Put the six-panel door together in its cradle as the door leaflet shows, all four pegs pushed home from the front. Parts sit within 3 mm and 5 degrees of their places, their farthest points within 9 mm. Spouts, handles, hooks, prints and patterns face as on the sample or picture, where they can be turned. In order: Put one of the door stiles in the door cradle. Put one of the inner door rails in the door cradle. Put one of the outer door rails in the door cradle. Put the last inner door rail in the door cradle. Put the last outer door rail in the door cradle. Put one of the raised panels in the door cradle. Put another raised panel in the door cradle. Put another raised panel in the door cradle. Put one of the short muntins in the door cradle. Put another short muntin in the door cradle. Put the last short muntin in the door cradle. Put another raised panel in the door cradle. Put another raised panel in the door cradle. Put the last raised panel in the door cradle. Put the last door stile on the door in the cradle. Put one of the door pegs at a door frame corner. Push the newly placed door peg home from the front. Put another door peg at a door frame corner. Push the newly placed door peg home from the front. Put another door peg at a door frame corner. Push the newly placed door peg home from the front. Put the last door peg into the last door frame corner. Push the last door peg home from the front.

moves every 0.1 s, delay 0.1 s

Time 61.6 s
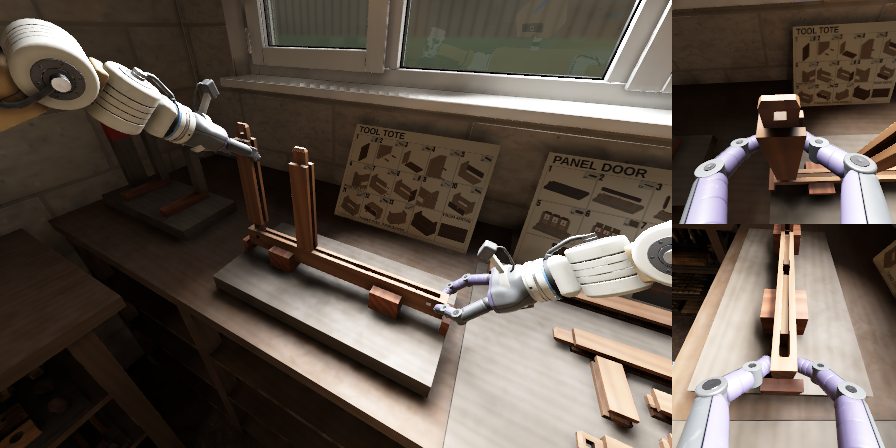C535 R550603338438570535549500587019t500482645i500517645e611553262 L454552392539558571587501451031t500522645i500474646e388522304 E520534

L499519499
L499517499
L499514499
L499511498
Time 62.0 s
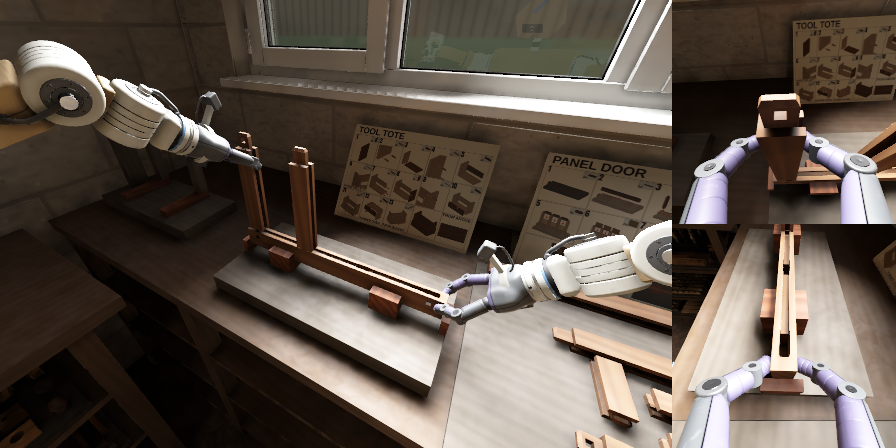C534 R550603339438570535549500587019t500482645i500517645e611553262 L454557392539558571587501451031t500522645i500475646e387524305 E520534

L500508498499500501500
hold
L500504499
L500501499
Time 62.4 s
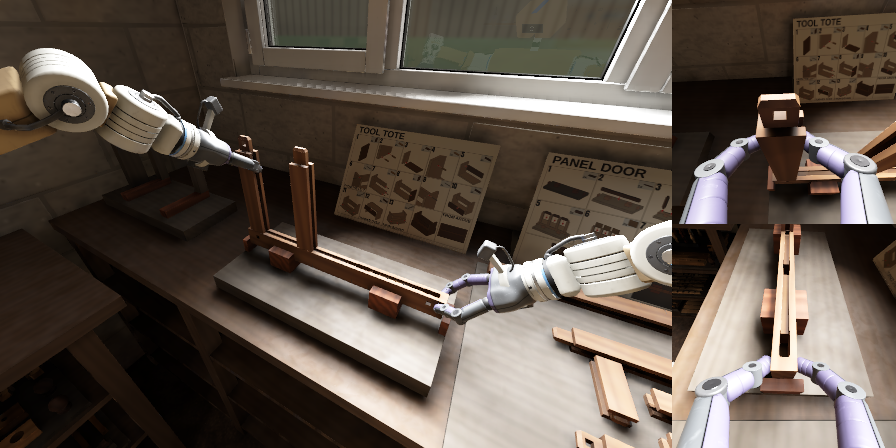C534 R550603339438570535549500587019t500482645i500517645e611553262 L454559392539558571587501451031t500522645i500474646e387525305 E520534

L500500499
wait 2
Rt500514495i500479491 L500500498t500484494i500527489
Rt500499500i500499500 Lt500501500i500501500
Rt500498500i500502500 L501499498t500502500i500498500
